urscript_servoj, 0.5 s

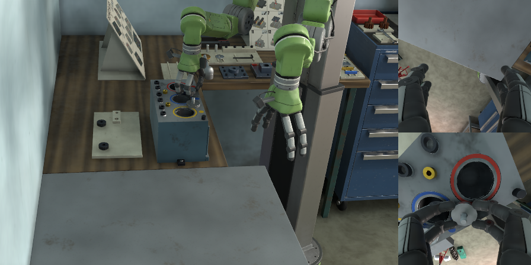R joints -26 -44 69 85 124 143 -64, 338 -72 150, 0 0 -100, -83 -55 0, 26, tips 18 -22 130, 18 20 130, -18 19 130, -18 -21 131. L joints 40 -8 93 30 67 -156 117, 417 480 291, 0 0 -100, 0 -100 0, 126, tips 18 74 147, 18 -74 147, -18 -74 147, -18 74 147. Torso joints 842. Base. Camera 1255 1391 1017, -47 -72 -51, -85 52 6
servoj([-0.4503, -0.7687, 1.2032, 1.4907, 2.1666, 2.4898, -1.1094]) # right
rq_move(202) # right
set_thumb([0.018, -0.022, 0.130]) # right
set_index([0.018, 0.020, 0.130]) # right
set_middle([-0.018, 0.019, 0.130]) # right
set_ring([-0.018, -0.021, 0.131]) # right
servoj([0.6984, -0.1352, 1.6254, 0.5304, 1.1691, -2.7228, 2.0415]) # left
rq_move(0) # left
set_thumb([0.018, 0.074, 0.147]) # left
set_index([0.018, -0.074, 0.147]) # left
set_middle([-0.018, -0.074, 0.147]) # left
set_ring([-0.018, 0.074, 0.147]) # left
set_torso([0.842])
set_base([0.000, 0.000, 0.0000])

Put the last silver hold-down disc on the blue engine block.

servoj([-0.4498, -0.7651, 1.1947, 1.4935, 2.1725, 2.4819, -1.1038]) # right
rq_move(205) # right
